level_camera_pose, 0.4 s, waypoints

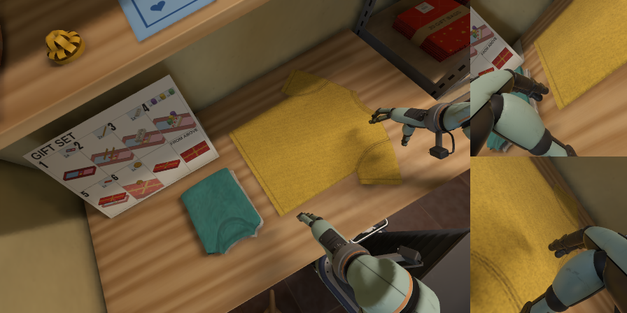R 332 587 272, 0 100 0, -62 1 78, 81, tips 13 -10 103, 18 89 104, 3 90 105. L 104 538 3, 2 100 -2, 62 -3 -78, 81, tips 13 10 103, 18 -89 104, 3 -90 105. Base. Camera 655, -16 92 35, 99 17 0
R583647318500600500438501578081t500500500i500500500m500500500 L526635251502600498562497422081t500500500i500500500m500500500 B500500500

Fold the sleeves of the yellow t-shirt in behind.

R583650318 L526640251502600497562496422081
